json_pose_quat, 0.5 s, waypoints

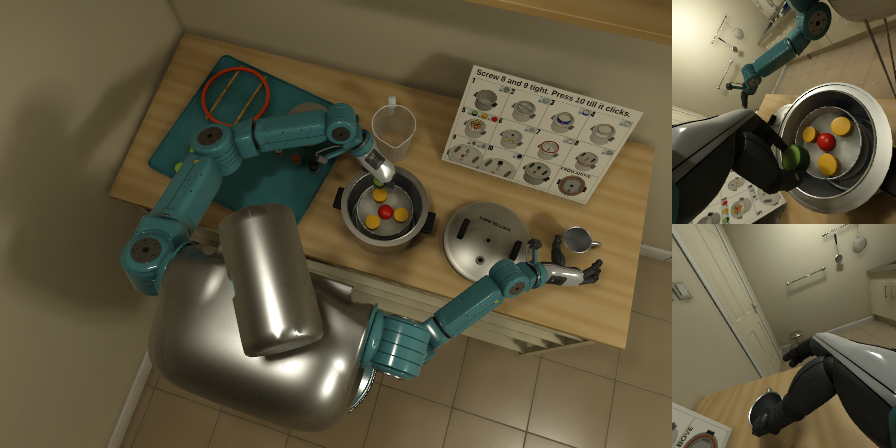R 422 -603 156, 84 -29 -45, -33 -94 0, 92, tips 15 -7 124, 21 101 125, 4 100 125. L 446 -98 203, 19 -8 -98, 38 93 0, 20, tips 15 -22 124, 15 -69 125, 6 -45 62. Base. Camera -42 -202 1395, 27 14 -95, 32 -95 -5
{"right": {"position": [0.422, -0.603, 0.156], "rotation": [0.088, 0.840, -0.142, 0.517], "gripper": 0.092, "thumb": [0.015, -0.007, 0.124], "index": [0.021, 0.101, 0.125], "middle": [0.004, 0.100, 0.125]}, "left": {"position": [0.446, -0.098, 0.203], "rotation": [0.101, 0.192, 0.976, -0.020], "gripper": 0.020, "thumb": [0.015, -0.022, 0.124], "index": [0.015, -0.069, 0.125], "middle": [0.006, -0.045, 0.062]}, "base": [0.000, 0.000, 0.000]}

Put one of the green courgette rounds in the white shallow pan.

{"right": {"rotation": [0.087, 0.839, -0.141, 0.518], "gripper": 0.093, "thumb": [0.015, -0.008, 0.124]}, "left": {"position": [0.441, -0.144, 0.198], "rotation": [0.101, 0.235, 0.966, -0.026], "gripper": 0.005, "thumb": [0.016, -0.032, 0.122], "index": [0.016, -0.058, 0.123]}}
